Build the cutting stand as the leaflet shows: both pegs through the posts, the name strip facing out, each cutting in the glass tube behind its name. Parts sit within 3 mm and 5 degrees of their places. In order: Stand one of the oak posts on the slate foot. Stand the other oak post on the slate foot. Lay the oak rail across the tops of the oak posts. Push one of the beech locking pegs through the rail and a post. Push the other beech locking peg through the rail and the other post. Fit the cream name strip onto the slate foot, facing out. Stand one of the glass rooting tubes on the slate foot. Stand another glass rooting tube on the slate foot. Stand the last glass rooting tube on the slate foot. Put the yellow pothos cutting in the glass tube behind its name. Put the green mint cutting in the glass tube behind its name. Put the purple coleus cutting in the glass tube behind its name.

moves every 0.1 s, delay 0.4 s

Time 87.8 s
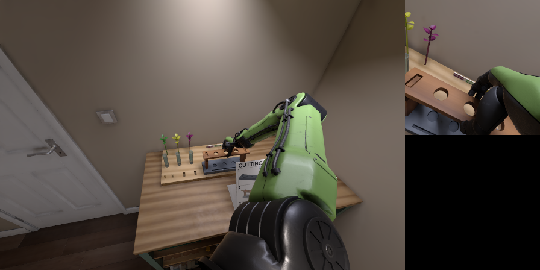C540 R536657401485599499487499599048t515516624i524579626m507580625r490543556e568552338 E451540

hold
R500499500
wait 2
R500500500
R500505500e499505501
R499512500e499512501
R499517500e499517501
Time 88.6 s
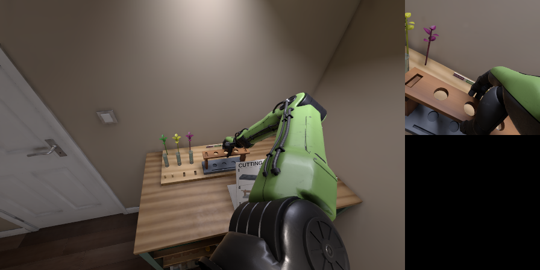C540 R536657401485599499487499599048t515516624i524579626m507580625r490543556e568552338 E451540

R500515500e499515501
R500508500e499508501
Re499502501
R500500499
hold
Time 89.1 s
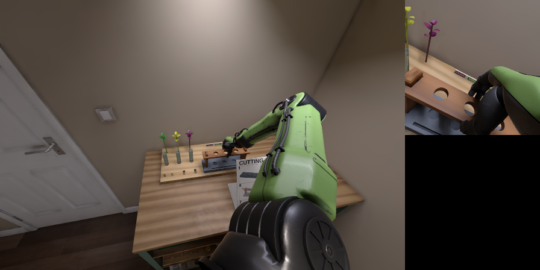C540 R536657401485599499487499599048t515516624i524579626m507580625r490543556e567551338 E451540

hold
Rt502520496i498485497m500495499
R500501500t500503500i500497500m500499500
Rt500499500i500501500m500501500
Rt500498500i500503500m500503500
Rt500497500i500504500m500504500
Rt500493500i500506500m500506500r500499502
